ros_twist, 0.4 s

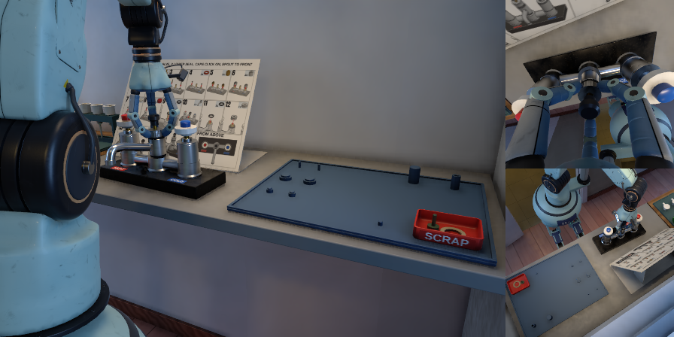R 358 191 124, 0 0 -100, -69 -72 0, 28, tips 0 -22 146, 20 10 146, -18 12 146. Base. Camera -257 -404 308, 83 46 -32, 48 -88 -2

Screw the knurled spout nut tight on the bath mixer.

twist: {linear: {x: 0.001, y: -0.001, z: 0.000}, angular: {x: 0.00, y: 0.00, z: 1.61}}
gripper: {position: 0.014}
thumb: {thumb_x: 0.000, thumb_y: 0.000, thumb_z: 0.000}
index: {index_x: 0.006, index_y: -0.003, index_z: 0.001}
middle: {middle_x: 0.002, middle_y: 0.003, middle_z: -0.002}
cmd_vel: {linear: {x: 0.000, y: 0.000}, angular: {z: 0.000}}
